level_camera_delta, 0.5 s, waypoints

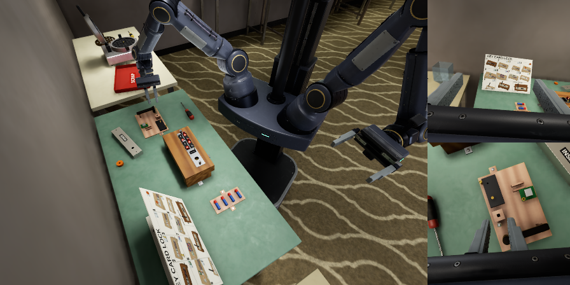R -316 680 863, 12 89 -44, -97 0 -26, 26. L 360 457 328, -90 7 -43, -43 -6 90, 110. Base. Camera 783, -1 76 65, 100 1 0

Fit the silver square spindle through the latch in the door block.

R499531500500501500500 L500500500500500500500 B500500500
